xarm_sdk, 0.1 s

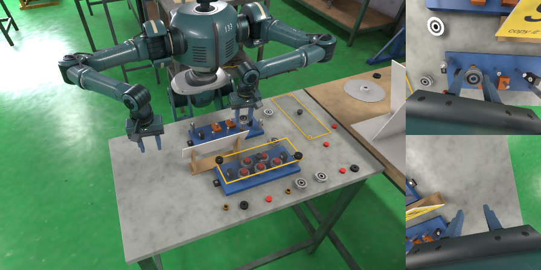R 421 -342 992, 1 1 -100, -17 -99 -1, 45. L 357 34 942, 0 1 -100, -17 -98 -1, 39. Base. Camera 1042 -352 1656, -66 21 -72, 33 94 -3
right.set_servo_cartesian([421.1, -342.2, 992.4, -179.4, -0.5, -9.8])
right.set_gripper_position(346)
left.set_servo_cartesian([357.3, 33.8, 942.2, -179.6, 0.2, -10.1])
left.set_gripper_position(303)
base.move(0.0, 0.0, 0.0)

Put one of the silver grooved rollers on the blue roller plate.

right.set_servo_cartesian([421.2, -342.4, 992.6, -179.4, -0.5, -9.8])
left.set_servo_cartesian([357.3, 33.8, 940.2, -179.6, 0.1, -10.0])
left.set_gripper_position(227)
base.move(-0.1, 0.0, 0.0)
